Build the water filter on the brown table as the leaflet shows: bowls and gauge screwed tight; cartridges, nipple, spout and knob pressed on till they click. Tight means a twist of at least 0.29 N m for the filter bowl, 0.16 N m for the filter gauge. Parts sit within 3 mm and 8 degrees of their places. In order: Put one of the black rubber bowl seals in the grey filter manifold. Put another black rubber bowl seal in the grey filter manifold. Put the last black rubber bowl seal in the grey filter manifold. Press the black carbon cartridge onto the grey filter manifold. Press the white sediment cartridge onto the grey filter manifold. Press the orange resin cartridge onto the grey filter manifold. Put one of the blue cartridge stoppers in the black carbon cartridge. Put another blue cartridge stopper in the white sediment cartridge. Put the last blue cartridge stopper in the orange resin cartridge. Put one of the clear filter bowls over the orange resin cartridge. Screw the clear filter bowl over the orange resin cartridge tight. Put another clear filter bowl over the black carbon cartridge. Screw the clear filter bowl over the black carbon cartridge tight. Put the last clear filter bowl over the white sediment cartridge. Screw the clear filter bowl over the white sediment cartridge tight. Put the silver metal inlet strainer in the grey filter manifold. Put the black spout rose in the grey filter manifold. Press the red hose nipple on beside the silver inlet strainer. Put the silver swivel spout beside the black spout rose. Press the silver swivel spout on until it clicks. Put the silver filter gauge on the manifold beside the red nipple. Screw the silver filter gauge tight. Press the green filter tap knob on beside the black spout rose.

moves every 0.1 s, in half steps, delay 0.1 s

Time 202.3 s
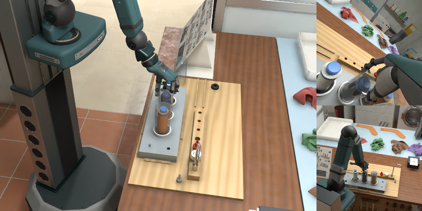C542 R512735527500600500591500459023t495521625i536574626m506544570e453601549

Rt517513498i488487497
Rt519514498i488487497
Rt520515498i488486497
Rt521517497i489485497
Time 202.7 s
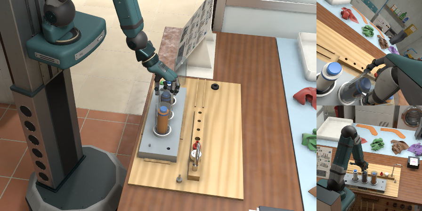C542 R512735527501600500591499459028t499517624i527577626m506544570e453601549

Ri491484497
Rt517516498i494486498
Rt517508500i495494499
Rt517498502i494504500
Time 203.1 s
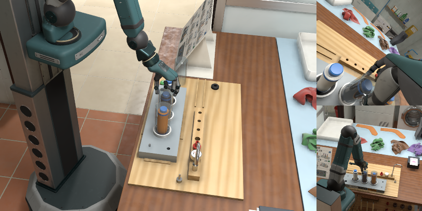C542 R513735528501600500592499461031t500515623i518578626m506544570e453601549

Rt512495501i495507500
Rt505495500
Ri500502500
Rt498499500i502501500
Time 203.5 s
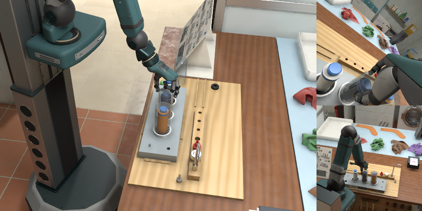C542 R512735527500600500591500459039t517511624i513585626m506544570e453601549

hold
Rt500500501i500499500m500500501
Rt499499500i500499499m500499504
Rm500499505
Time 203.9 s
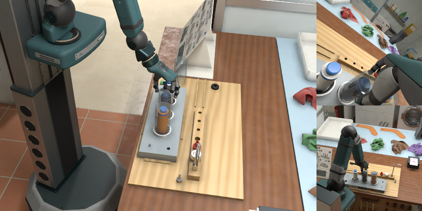C542 R512735526500600500591500459040t516510625i515586626m506544570e453601549

R500498500t499493500i501507500
R500476500t500489500i501511500
R501454505500498500500
R509456536500490500500
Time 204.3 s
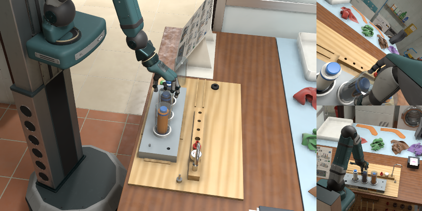C542 R512733526500600500591500459048t515504625i515591626m506543575e451600549

R519474571500480500500i500501500
R527494592500474500500
R529508601502472501500
R529514605502472501500
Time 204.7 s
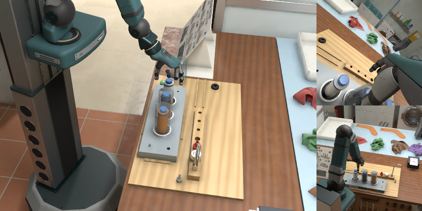C542 R515727538500600499595499470056t515498625i515595625m506543575e447597556

R529516605502472501500
R530516608501472498500
R530516608501474498500
R528516607503474499500
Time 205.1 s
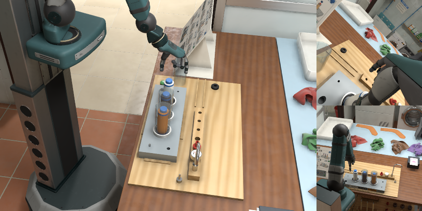C542 R521730558500600499599500490056t515498625i515595625m506543575e452599562

R528516607502474501500
R528516607502476501500
R528514602501478498500
R523514588501480498500
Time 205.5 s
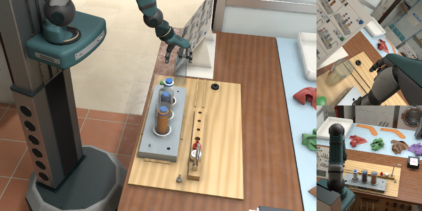C542 R527733579499600499600501508056t515498625i515595625m506543575e458602570

R517510570501486498500
R509506545502492501500
hold
hold
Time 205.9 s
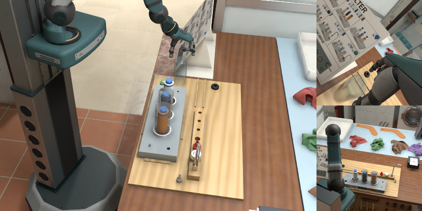C542 R531735593500600500598500519056t515498625i515595625m506543575e462605576

R499500502501500498500
hold
hold
R498514499t500504500i500495500
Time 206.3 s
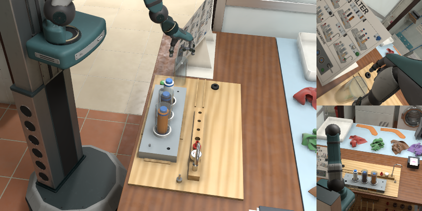C542 R531735594500600500598500519056t515498625i515595625m506543575e462605576

R497526501
R497534501t500504500i500495500
R497534501t500504500i500495500
R500530500i500495500
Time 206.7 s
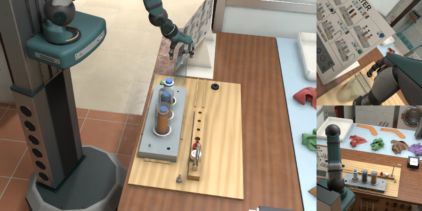C542 R530741594500600500598500519049t515503625i515590625m506543575e466609577

R500526500t500503500i500495500
R500516500t500503500i500495500
Rt500503500i500495500
Rt500503500i500495500
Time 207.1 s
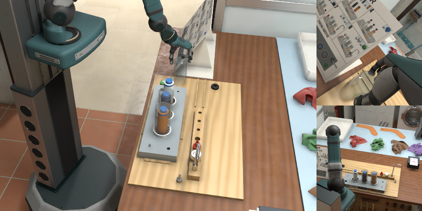C542 R530745594500600500598500519043t515506625i516584625m506543575e469611578

R498500499t500503500i500495500
Rt500503500i500495500
Rt500503500i500495500
Rt500501500i500498500
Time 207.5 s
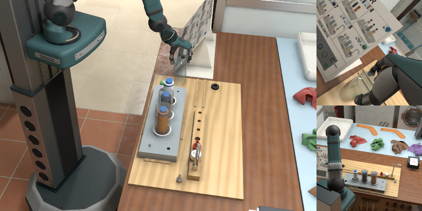C542 R530745594500600500598500519037t515509625i515579625m506543575e469611578

Rt500507500i500492499m500500498
Rt501513499i501487498m500500497
Rt501516499i501485498m500500497
R500496500t501517498i502484497m500500497
R499474497i502483497m500500497
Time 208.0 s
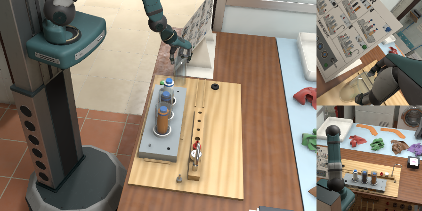C542 R530745594500600500598500519035t515510625i515577625m506543572e469611578

R500448493m500500497
R494422478500504500500m500500497
R487406460500510500500
R480406439500514500500m500500497
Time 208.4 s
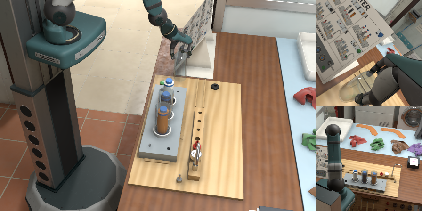C542 R530736592500600500598500518035t515510624i516577625m506544568e462605576

R477414424499518502500
R476424414499520502500m500500497
R475428409499522502500
R474430406499524502500
